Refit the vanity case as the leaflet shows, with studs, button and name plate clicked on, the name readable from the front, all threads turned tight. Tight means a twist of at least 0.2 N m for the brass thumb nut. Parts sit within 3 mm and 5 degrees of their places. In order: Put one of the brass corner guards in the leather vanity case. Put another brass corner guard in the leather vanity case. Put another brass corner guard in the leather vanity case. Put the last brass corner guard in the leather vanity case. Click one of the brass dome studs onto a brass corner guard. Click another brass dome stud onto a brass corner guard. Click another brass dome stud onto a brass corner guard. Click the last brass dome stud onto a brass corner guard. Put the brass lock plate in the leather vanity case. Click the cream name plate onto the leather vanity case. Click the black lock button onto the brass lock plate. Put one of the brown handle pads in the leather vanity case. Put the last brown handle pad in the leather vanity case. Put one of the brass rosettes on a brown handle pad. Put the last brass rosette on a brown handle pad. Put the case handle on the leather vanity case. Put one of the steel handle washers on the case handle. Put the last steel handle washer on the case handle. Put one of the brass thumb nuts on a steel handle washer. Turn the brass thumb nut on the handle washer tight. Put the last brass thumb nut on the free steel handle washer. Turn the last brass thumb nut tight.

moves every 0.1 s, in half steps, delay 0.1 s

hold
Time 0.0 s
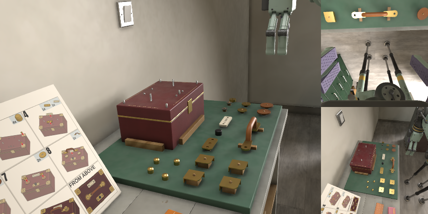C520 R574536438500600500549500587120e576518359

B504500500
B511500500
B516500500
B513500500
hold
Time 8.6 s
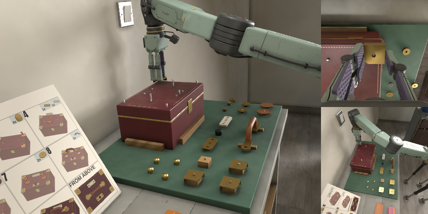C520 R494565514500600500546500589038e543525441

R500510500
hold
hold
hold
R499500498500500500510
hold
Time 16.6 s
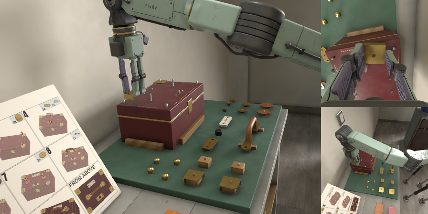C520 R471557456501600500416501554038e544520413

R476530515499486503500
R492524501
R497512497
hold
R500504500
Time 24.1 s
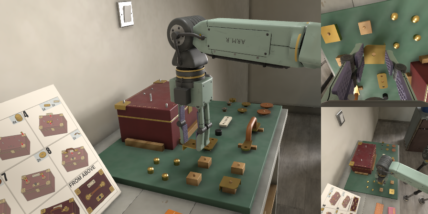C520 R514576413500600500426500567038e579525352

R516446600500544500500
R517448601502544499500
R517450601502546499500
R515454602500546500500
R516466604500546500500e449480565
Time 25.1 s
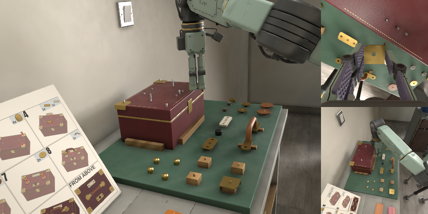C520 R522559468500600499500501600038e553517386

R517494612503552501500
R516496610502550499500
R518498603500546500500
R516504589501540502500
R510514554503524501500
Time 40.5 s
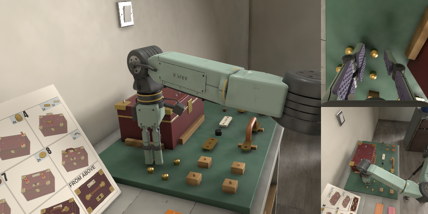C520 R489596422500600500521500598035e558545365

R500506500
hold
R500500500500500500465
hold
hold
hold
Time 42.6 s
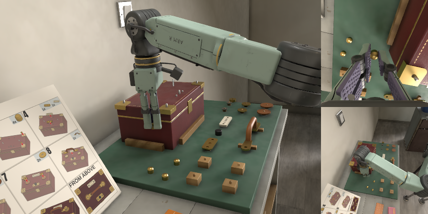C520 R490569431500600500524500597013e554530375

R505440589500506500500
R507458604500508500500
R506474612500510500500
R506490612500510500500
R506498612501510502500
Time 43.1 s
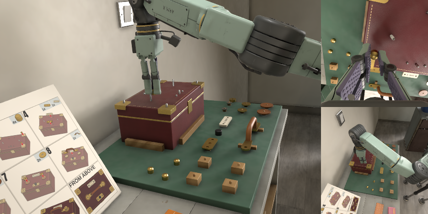C520 R491556455501600500530500595013e547524394

R507502614501510502500
R507504614501508502500
R508508616500508500500
R507508614501510502500
R506508612503510501500
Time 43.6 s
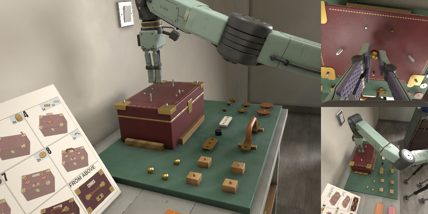C520 R493558485501600499538500593013e542524418

R507506608501508502500
R508506605501508502500
R506506591501508502500
R502510562
R500514537
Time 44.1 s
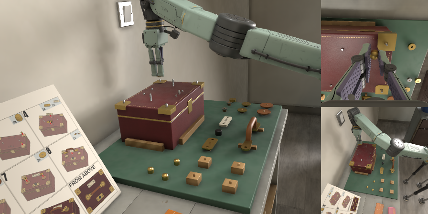C520 R495559511501600499545500589013e543525441

R499512513501502502500
R499506503
R500502500
R500502500
hold
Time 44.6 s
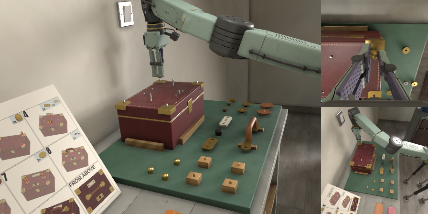C520 R494561514500600500546500589013e543526442

hold
R500502500
R500506500
R500512500
R500516500
R500518500
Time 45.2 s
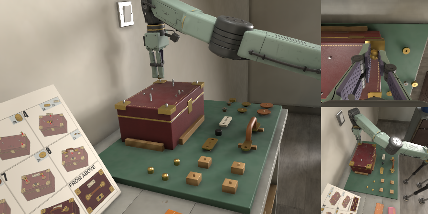C520 R495563514500600500546500589013e543527441

R500518500
R500518500
R500522500
hold
hold
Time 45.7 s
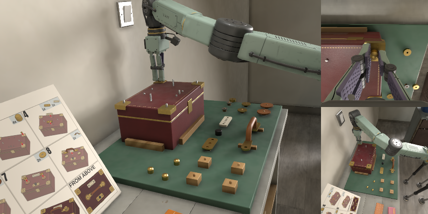C520 R495565514499600500546500589013e542528440

hold
R498508501
R498498501
R500496500
hold
hold
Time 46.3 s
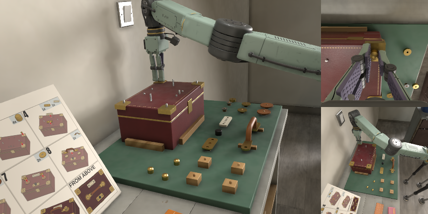C520 R494565514500600500546500589013e542527441

R500496500500500500510
hold
R500496500
hold
hold
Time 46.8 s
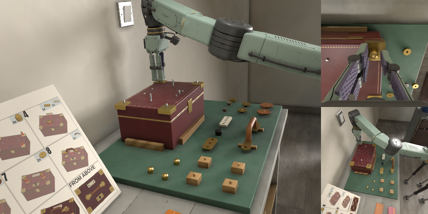C520 R494565514500600500546500589023e542527441

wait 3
R500488500
R500474496
R502468475
R503472446500500500511
R505480415
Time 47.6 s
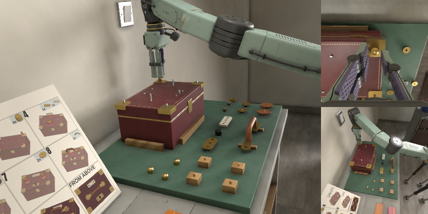C520 R495560511500600500546500589023e543524437

R508486397
R511492387
R511496387
R509500388
R508500386
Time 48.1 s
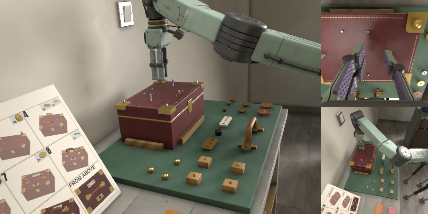C520 R497557484499600500546500589034e543524408

R510502385
R510502385
R508506386
R509508383
R511512387
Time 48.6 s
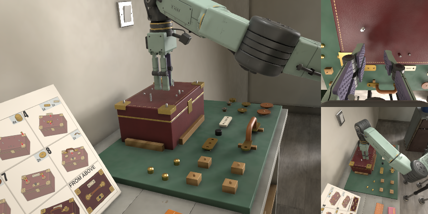C520 R499558455499600500546500589034e551526383

R510514389e546510420
R509530392e558494421
R508546401e557500428
R506570422e540526442
R503590440e527546452
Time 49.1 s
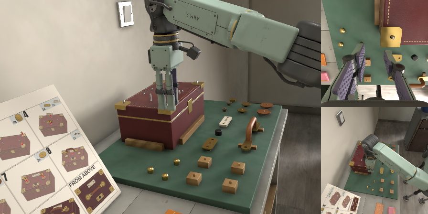C520 R502565428500600500546500589034e563529363

R503594460
R504586468
R502564480
R500542489
R501522497
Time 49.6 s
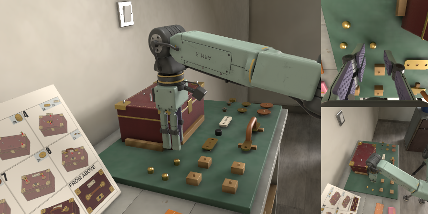C520 R503586419500600500546500589034e567539357

R500510500
hold
hold
hold
R500508500
R500518500
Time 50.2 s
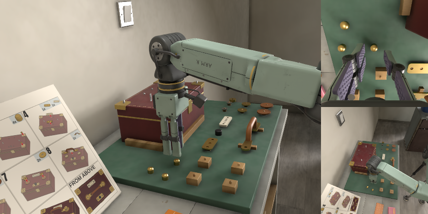C520 R502588419500600500546500589034e567540357

R500530500
R499536498
R499534498
R500524500
R501512502
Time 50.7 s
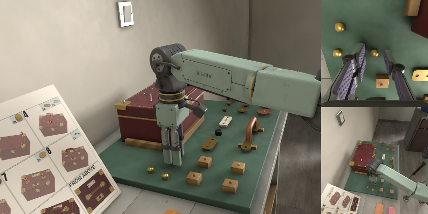C520 R502596419500600500546500589034e567543356

R500504500
hold
R500500500500500500466
hold
hold
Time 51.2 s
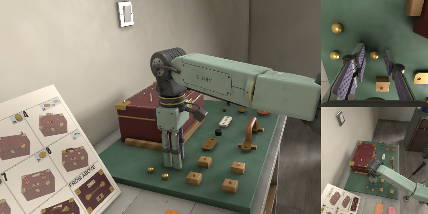C520 R502597419500600500546500589030e567544356

hold
hold
hold
hold
hold
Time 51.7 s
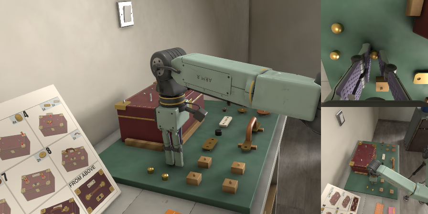C520 R502597419500600500546500589014e567544356

hold
hold
R500488500
R500474500
R494452507500498500500
R488436514500496500500
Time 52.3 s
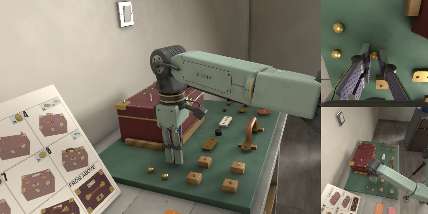C520 R502593419500600500545500589013e567541357

R481418521500494500500
R477406527500492500500
R470402537500492500500
R465410541500490500500
R454426554500486500500
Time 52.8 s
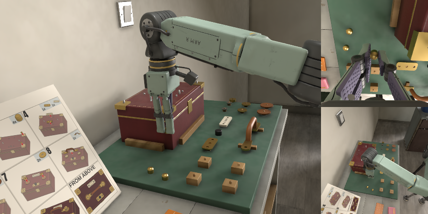C520 R496571426500600500540500592013e560529367

R443446565500482500500
R433470578498480501500
R430486580499478503500
R427492583499478503500
R428494581501478502500
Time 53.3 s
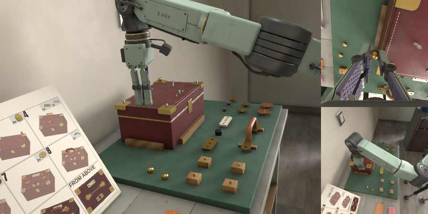C520 R481560443501600500524500597013e547524393

R434496576499480503500
R442498564500482504500
R461506542500488504500
R477512523
R490514507499496503500
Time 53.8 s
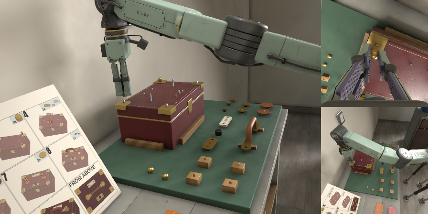C520 R467560459501600500510500600013e542525416

hold
R500504500500500500500
R500502500
hold
hold
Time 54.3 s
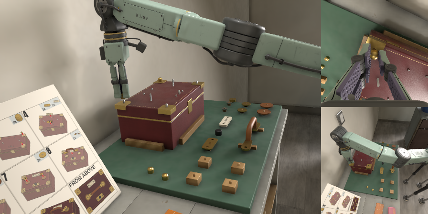C520 R467561460500600500509500600013e541525416

R500502500
R500506500
R499510498
R499516498
R500518500
R500520500
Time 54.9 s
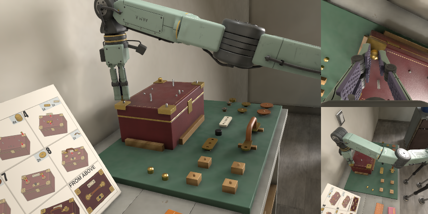C520 R467564460500600500509500600013e541527414

R500518500
R500522500
hold
hold
hold
